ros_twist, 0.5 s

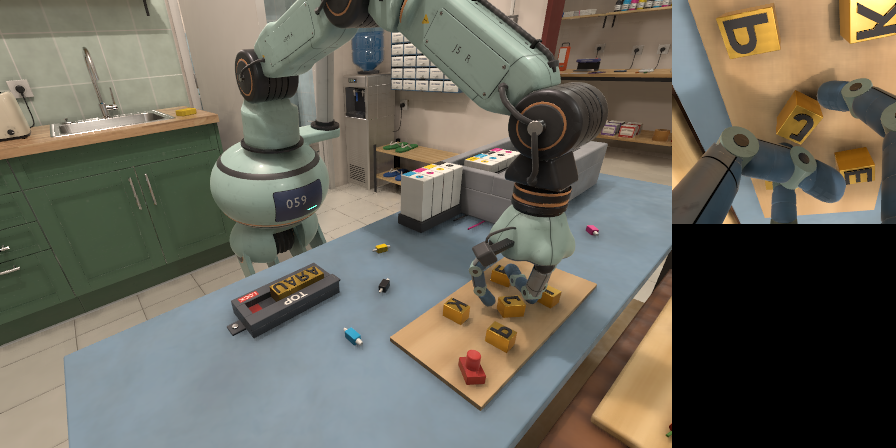R 637 0 36, -1 0 -100, -80 60 1, 48, tips 0 29 102, 29 17 147, -29 17 147. Base. Camera 802 -419 371, -73 52 -45, 61 79 -7

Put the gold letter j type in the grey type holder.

twist: {linear: {x: -0.001, y: 0.000, z: -0.001}, angular: {x: 0.00, y: 0.00, z: 0.00}}
gripper: {position: 0.034}
thumb: {thumb_x: 0.000, thumb_y: 0.000, thumb_z: 0.000}
index: {index_x: -0.020, index_y: -0.011, index_z: 0.000}
middle: {middle_x: 0.021, middle_y: -0.013, middle_z: 0.001}
cmd_vel: {linear: {x: 0.000, y: 0.000}, angular: {z: 0.000}}
